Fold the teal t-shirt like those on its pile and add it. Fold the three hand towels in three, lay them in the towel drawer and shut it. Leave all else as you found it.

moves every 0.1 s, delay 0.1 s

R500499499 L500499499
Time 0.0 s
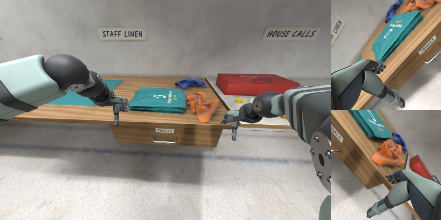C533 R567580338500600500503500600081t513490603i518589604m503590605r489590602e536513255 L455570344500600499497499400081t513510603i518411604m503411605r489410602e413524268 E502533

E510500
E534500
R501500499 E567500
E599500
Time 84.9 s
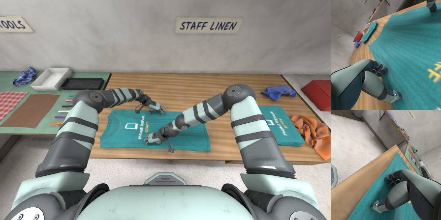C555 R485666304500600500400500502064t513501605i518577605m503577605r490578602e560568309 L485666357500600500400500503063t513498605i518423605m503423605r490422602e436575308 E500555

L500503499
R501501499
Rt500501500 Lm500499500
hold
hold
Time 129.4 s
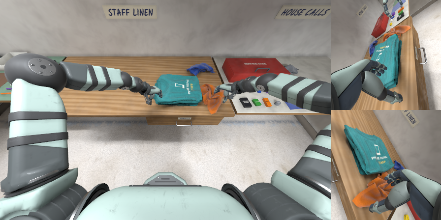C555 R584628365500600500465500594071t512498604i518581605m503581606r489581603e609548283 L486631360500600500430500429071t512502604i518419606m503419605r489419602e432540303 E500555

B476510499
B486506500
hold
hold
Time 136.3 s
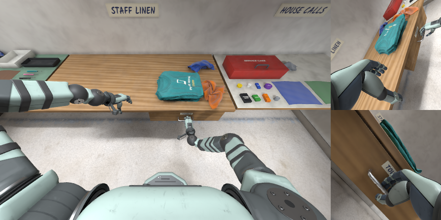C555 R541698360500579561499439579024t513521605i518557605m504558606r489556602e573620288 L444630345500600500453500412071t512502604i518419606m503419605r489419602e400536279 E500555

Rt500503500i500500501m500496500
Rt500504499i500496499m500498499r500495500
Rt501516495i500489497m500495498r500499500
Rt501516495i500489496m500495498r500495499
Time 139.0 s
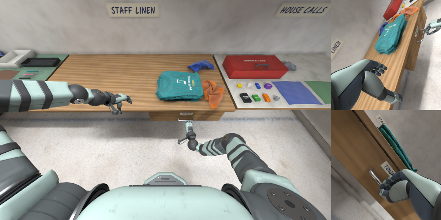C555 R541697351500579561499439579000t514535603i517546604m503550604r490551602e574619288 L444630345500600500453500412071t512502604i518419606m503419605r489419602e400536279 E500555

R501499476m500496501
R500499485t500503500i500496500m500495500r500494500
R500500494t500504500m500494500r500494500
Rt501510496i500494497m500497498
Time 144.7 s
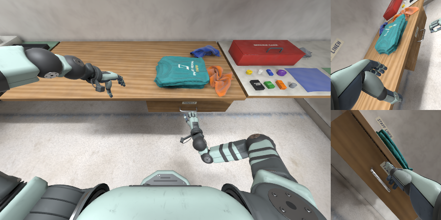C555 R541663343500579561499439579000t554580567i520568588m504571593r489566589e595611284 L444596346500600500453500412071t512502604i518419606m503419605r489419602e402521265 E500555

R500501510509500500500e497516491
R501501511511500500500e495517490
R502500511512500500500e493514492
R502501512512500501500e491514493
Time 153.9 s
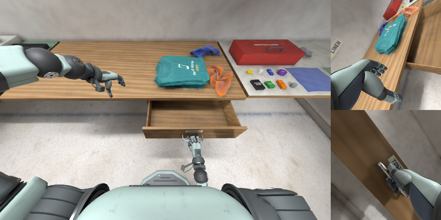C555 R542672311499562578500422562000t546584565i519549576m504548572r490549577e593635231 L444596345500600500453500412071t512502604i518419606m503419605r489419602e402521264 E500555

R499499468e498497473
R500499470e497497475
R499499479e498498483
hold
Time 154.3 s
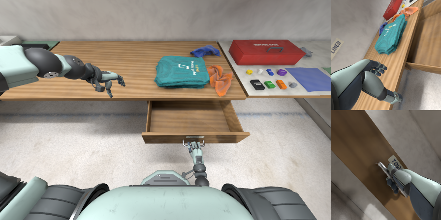C555 R542673302500563578500422563000t546584565i519549576m504548572r490549577e592634222 L444595345500600500453500412071t512502604i518419606m503419605r489419602e402521264 E500555

hold
hold
R499499485e498498488
R500499475e497496478
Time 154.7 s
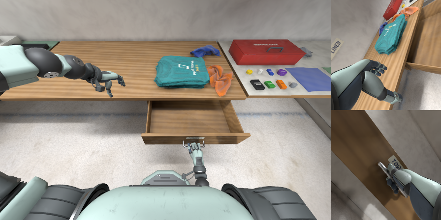C555 R542672301499562578500422562000t546584565i519549576m504548572r490549577e592633221 L444595345500600500453500412071t512502604i518419606m503419605r489419602e402521264 E500555

R499499469e496494473
R499499470e496493475
R500499479e497495483
R500499488
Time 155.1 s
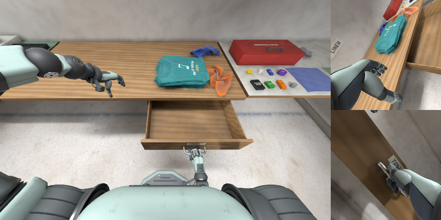C555 R542673292499563578500422563000t546584565i519549576m504548572r490549577e591631212 L444595345500600500453500412071t512502604i518419606m503419605r489419602e402521264 E500555

hold
hold
R499499489
R499499484
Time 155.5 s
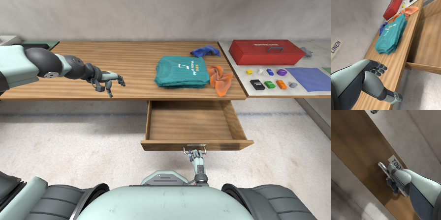C555 R542673291500562578500422562000t546584565i519549576m504548572r490549577e591631211 L444596345500600500453500412071t512502604i518419606m503419605r489419602e402521264 E500555

R500499481
R500499482e497496487
R499499486
hold
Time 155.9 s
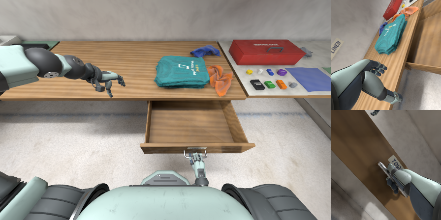C555 R542673286500563578500422563000t546584565i519549576m504548572r490549577e591629207 L444595345500600500453500412071t512502604i518419606m503419605r489419602e402521264 E500555

hold
hold
R500499490
R500499486
R500499484
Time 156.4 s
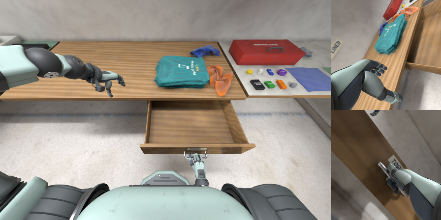C555 R542673286499562578500422562000t546584565i519549576m504548572r490549577e591629207 L444595345500600500453500412071t512502604i518419606m503419605r489419602e402521264 E500555

R500499485e496496489
R499499488
hold
hold
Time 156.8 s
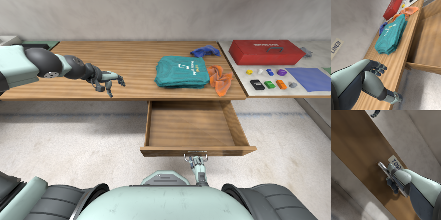C555 R542673282500563578500422563000t546584565i519549576m504548572r490549577e590628204 L444596345500600500453500412071t512502604i518419606m503419605r489419602e402521264 E500555

R500499490
R500499486
R500499484
R500499485
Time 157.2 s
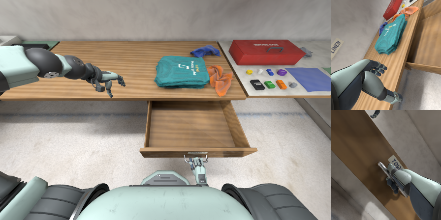C555 R543673280500563578499422563000t546584565i519549576m504548572r490549577e590627203 L444596345500600500453500412071t512502604i518419606m503419605r489419602e402521264 E500555

R500499488
hold
hold
hold
Rt501500500
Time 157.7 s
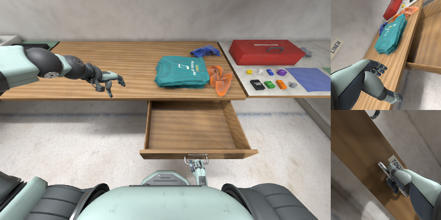C555 R543673279500563578499422563000t546584566i519549576m504548572r490549577e590627202 L444596345500600500453500412071t512502604i518419606m503419605r489419602e402521264 E500555

R499499494t504499501i500499498m500500501r500498498
Rt507497501i500502501m500503506r499500500
Rt507497501i500502502m500504507
R500499495i500502502m500505507
Rm500504505
Ri500504503m500505506r500502503
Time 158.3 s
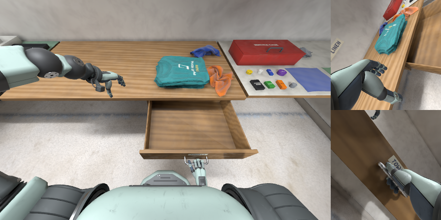C555 R542673278499562578499422562000t553581567i519552578m504552580r489550578e590627202 L444596346500600500453500412071t512502604i518419606m503419605r489419602e402521265 E500555

Ri500505504r501503503
Ri500508505m500506505r501506505
Ri500508504r501506504
R500499499i500510505m500507505r500509505
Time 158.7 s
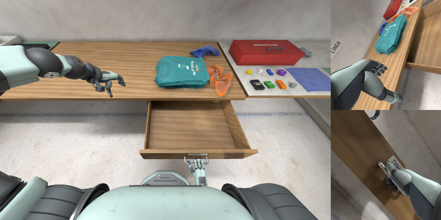C555 R542673278499562578499422562000t554581567i519558583m504558587r490555583e590627203 L444596346500600500453500412071t512502604i518419606m503419605r489419602e402521265 E500555

R500499500i500509504m500506504r500509504
Ri500508503m500509504r500510504
R501499501i500503501m500508503r499505502
R501497501i500499500r499501501
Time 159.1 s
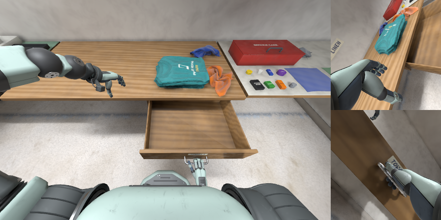C555 R542673278499562579500421562000t554581567i519568588m505565592r490565588e590627203 L444596346500600500453500412071t512502604i518419606m503419605r489419602e402521265 E500555

R500492500
R500489499
R500488499
R501488499e504495496
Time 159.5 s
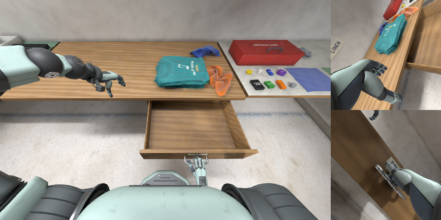C555 R542669279500562579500421562000t554581567i519568588m505571593r489566589e592626203 L444596346500600500453500412071t512502604i518419606m503419605r489419602e402521265 E500555

R500488499e504494494
R500489496e502493491
R500492490e501492489
R501493486e501492490
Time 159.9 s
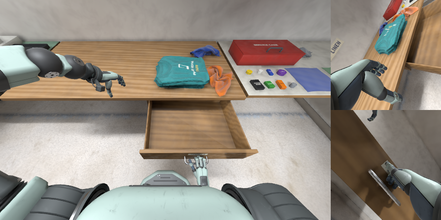C555 R542665278499562579499421562000t554581567i519568588m505571593r489566589e593624201 L444596346500600500453500412071t512502604i518419606m503419605r489419602e402521265 E500555

R501494485e502493492
R501496488
R500498494
R500499498
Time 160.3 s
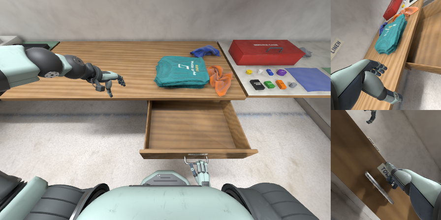C555 R543663273499562579500421562000t554581567i519568588m505571593r489566589e594621197 L444595346500600500453500412071t512502604i518419606m503419605r489419602e402521265 E500555

hold
hold
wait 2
R500501499
hold
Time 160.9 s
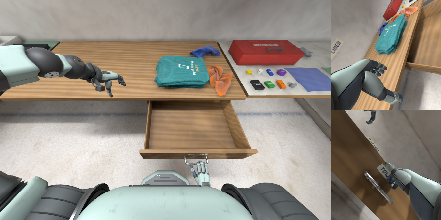C555 R543662272500562579500421562000t554581567i519568588m505571593r489566589e594621197 L444595346500600500453500412071t512502604i518419606m503419605r489419602e402521265 E500555

hold
hold
R501498500 L500498499
R501494500e500494500 L500494499e500494500
R500488499e499487500 L501487499e500487500
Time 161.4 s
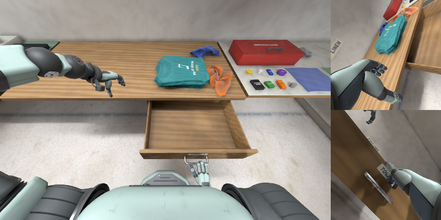C555 R543662273500562579500421562000t554581567i519568588m505571593r489566589e594621197 L444595346500600500453500412071t512502604i518419606m503419605r489419602e402521265 E500555

R500483499e499481500 L501481499e500481501
R500478499e500478500 L500477499e500478500
R500473499e502476500 L500473499e501477498
R500473499e503477500 L500473499e501477498
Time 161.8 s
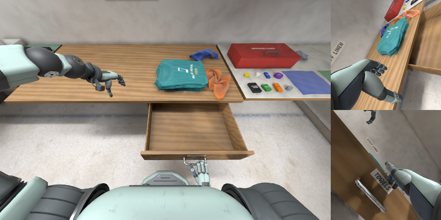C555 R542662272499562579500421562000t554581567i519568588m505571593r489566589e593622197 L444595346500600500453500412071t512502604i518419606m503419605r489419602e402522265 E500555

R501477499e501479500 L501477499e500479499
R500479499e500480500 L500479499e500480500
R500481500e499480500 L500480499e500480500
R500480500e499480500 L500479499e500480500
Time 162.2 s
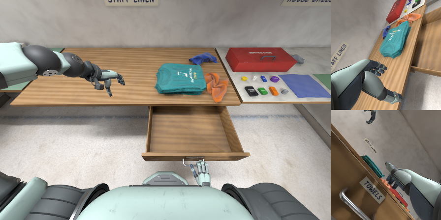C555 R543661272500562579500421562000t554581567i519568588m505571593r489566589e594621197 L444594346500600500453500412071t512502604i518419606m503419605r489419602e403521265 E500555

R500479499e500480500 L501479499e500480500
R500480499e500480500 L501480499e500480500
R500481499e500480500 L500480499e500480500
R500479499e500480500 L500479499e500480500
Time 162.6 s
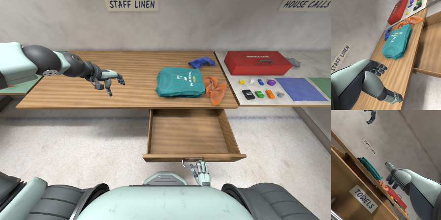C555 R542661272499562579499421562000t554581567i519568588m505571593r489566589e594621197 L444594346500600500453500412071t512502604i518419606m503419605r489419602e403521265 E500555

R501480499e500480500 L500479499e500480500
R501481499e500480500 L500480499e500480500
R500481499e500481500 L500481499e500481500
R500481500e500481500 L501481499e500481500
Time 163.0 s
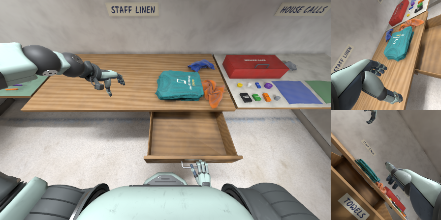C555 R543661272500562579499421562000t554581567i519568588m505571593r489566589e594621197 L444594346500600500453500412071t512502604i518419606m503419605r489419602e403521265 E500555

R500483500e499481500 L501482499e499481501
R500487499e497483500 L501487499e499484502
Re498491500 L500493499e499491502
hold
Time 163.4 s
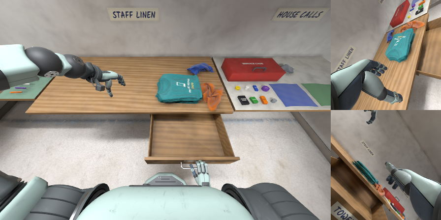C555 R542663272499562579500421562000t554581567i519568588m505571593r489566589e593621197 L444595346500600500453500412071t512502604i518419606m503419605r489419602e403521265 E500555

hold
hold
hold
hold
E491497
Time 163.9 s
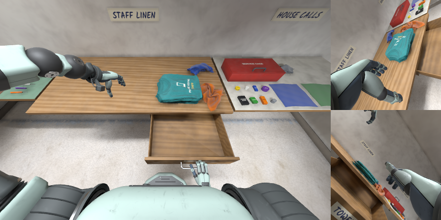C555 R542663273499562579500421562000t554581567i519568588m505571593r489566589e593621197 L444595346500600500453500412071t512502604i518419606m503419605r489419602e402521265 E500555

E470491
E441483
E409474
R501499499 E380465
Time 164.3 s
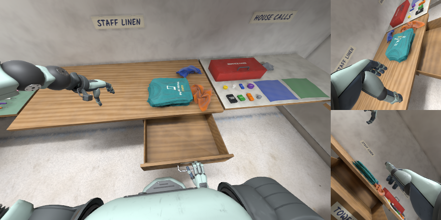C552 R536664277488562578490421561000t554581567i519568588m505571593r489566589e597622210 L427596336500600500466500406071t512502604i518419606m503419605r489419602e399522250 E492553

E359459
E345455
E340453
E343454
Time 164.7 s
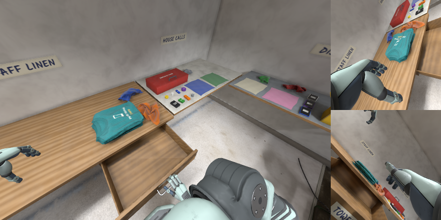C541 R498668286441562552454421541000t554581567i519568588m505571593r489566589e589626273 L378600262500600500534500406071t512502604i518419606m503419605r489419602e410526178 E452541

E356458
E378465
E407473
E441483
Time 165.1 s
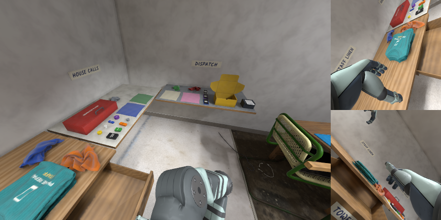C532 R470671276423562517440421513000t554581567i519568588m505571593r489566589e555629309 L377604196500600500576500435071t512502604i518419606m503419605r489419602e447529138 E423532

hold
hold
hold
hold
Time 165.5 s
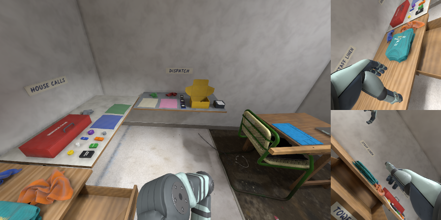C530 R463672271421562505438421504000t554581567i519568588m505571593r489566589e542630316 L383605177500600500585500447071t512502604i518419606m503419605r489419602e460530130 E414530

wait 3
E506500
E519500
E539500
E562500
